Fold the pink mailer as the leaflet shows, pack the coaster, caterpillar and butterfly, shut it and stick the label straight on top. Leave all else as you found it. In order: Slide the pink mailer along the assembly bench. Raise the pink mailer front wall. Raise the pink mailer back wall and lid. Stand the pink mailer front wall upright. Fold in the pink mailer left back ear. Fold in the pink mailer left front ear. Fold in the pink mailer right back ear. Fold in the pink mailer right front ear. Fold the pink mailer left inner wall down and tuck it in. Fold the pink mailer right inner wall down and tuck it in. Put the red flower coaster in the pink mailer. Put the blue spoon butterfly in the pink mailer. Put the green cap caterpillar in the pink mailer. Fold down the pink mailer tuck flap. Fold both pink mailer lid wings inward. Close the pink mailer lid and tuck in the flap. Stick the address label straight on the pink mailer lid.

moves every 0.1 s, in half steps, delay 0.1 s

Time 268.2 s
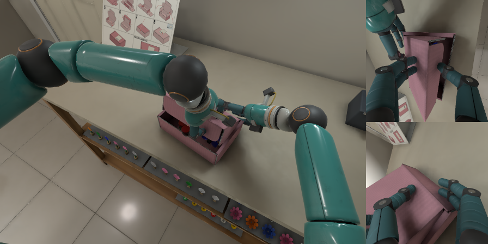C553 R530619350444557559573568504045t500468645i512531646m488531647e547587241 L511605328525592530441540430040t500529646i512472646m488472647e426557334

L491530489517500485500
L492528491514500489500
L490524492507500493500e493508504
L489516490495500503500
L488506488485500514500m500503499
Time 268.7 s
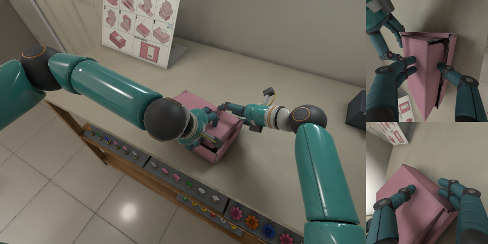C553 R530619350444557559573568504046t500468645i512531646m488532647e547587241 L509612326536583542446556437043t500530646i512470647m488470647e423561337

L488502488479500520500t500497499i500504499
L489502486476500522500
L489508486471500525500t500497499i500505499m500505499
L489516486466500528500t500499500
L492522491466500528500t500501500i500504499m500504499
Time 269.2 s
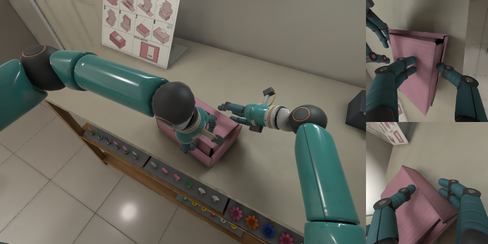C553 R530619350444557559573568504046t500468645i512531646m488532647e547587241 L506613322521594525439533428040t500528645i512471647m488471647e425561336

L496524493471500525500
Rm500499500 L498520497482500516500
L499514498m500500501
L499510498m500498501
hold
